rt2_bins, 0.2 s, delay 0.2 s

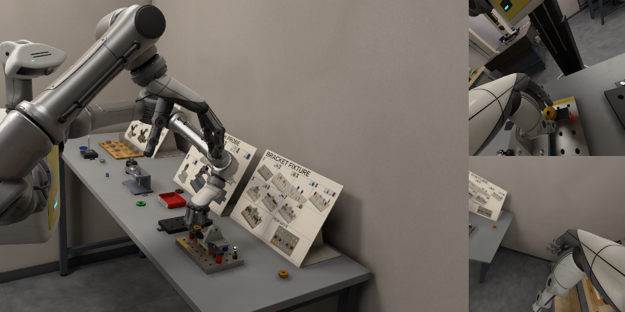R 400 -397 540, 0 0 -100, 100 0 0, 104, tips 9 -10 133, 25 112 135, 7 113 135, -11 113 131. L 549 204 77, 0 1 -100, 78 62 1, 27, tips 15 -28 134, 26 -71 135, 7 -71 136, -11 -47 60. Base. Camera 275 -1264 815, 24 92 -31, 97 -23 7

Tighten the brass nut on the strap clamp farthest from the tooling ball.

0 128 128 128 128 128 128 0 128 128 128 128 128 128 128 128 128 128 128 128 128 129 128 128 128 200 177 128 128 128 128 127 128 128 127 128 128 130 132 128 128 128
